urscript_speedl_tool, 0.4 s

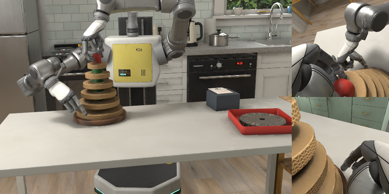R -280 399 1340, 50 82 28, 46 2 -89, 52, tips 11 4 134, 16 97 135, 7 47 80, -11 43 71. L -214 187 1404, 18 97 14, 70 -22 68, 31, tips 15 -26 134, 26 -73 135, 6 -74 135, -11 -46 61. Base. Camera 1240, -1 25 97, 100 2 0

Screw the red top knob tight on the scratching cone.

speedl(in_tool([0.000, 0.000, 0.000, 0.00, 0.00, 0.00]), a=5) # right
rq_move(129) # right
set_thumb([0.000, 0.000, 0.000]) # right
set_index([0.000, 0.000, 0.000]) # right
set_middle([0.000, 0.000, 0.000]) # right
set_ring([0.000, 0.000, 0.000]) # right
speedl(in_tool([0.003, 0.004, 0.003, 0.03, -0.48, 2.09]), a=5) # left
rq_move(215) # left
set_thumb([-0.003, 0.012, 0.004]) # left
set_index([0.002, -0.006, 0.001]) # left
set_middle([0.000, -0.005, 0.002]) # left
set_ring([0.000, -0.004, 0.000]) # left
set_base([0.000, 0.000, 0.000])
